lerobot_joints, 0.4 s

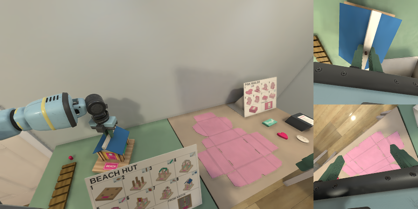R joints 11 80 27 122 92 -112 30, 324 -468 333, 1 -1 -100, 1 100 -1, 110. L joints 102 54 -95 104 84 -81 -128, 475 291 188, 0 0 -100, 4 -100 0, 15. Torso joints 471. Base. Head 5 38. Camera 156 8 663, 79 7 -62, 9 -100 0
{"right_j1.pos": 10.7, "right_j2.pos": 80.3, "right_j3.pos": 27.3, "right_j4.pos": 122.3, "right_j5.pos": 91.8, "right_j6.pos": -111.7, "right_j7.pos": 30.0, "right_grip.pos": 100, "left_j1.pos": 102.1, "left_j2.pos": 54.2, "left_j3.pos": -94.9, "left_j4.pos": 103.6, "left_j5.pos": 84.3, "left_j6.pos": -81.4, "left_j7.pos": -127.8, "left_grip.pos": 13, "t1.pos": 470.6, "forward.pos": 0.0, "left.pos": 0.0, "turn_left.pos": 0.0, "pan.pos": 5.1, "tilt.pos": 38.0}

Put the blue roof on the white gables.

{"right_j1.pos": 10.7, "right_j2.pos": 80.3, "right_j3.pos": 27.4, "right_j4.pos": 122.3, "right_j5.pos": 91.8, "right_j6.pos": -111.7, "right_j7.pos": 30.0, "right_grip.pos": 100, "left_j1.pos": 102.1, "left_j2.pos": 54.2, "left_j3.pos": -94.9, "left_j4.pos": 103.6, "left_j5.pos": 84.3, "left_j6.pos": -81.4, "left_j7.pos": -127.8, "left_grip.pos": 33, "t1.pos": 470.5, "forward.pos": -0.1, "left.pos": -0.3, "turn_left.pos": 0.0, "pan.pos": 5.0, "tilt.pos": 38.0}
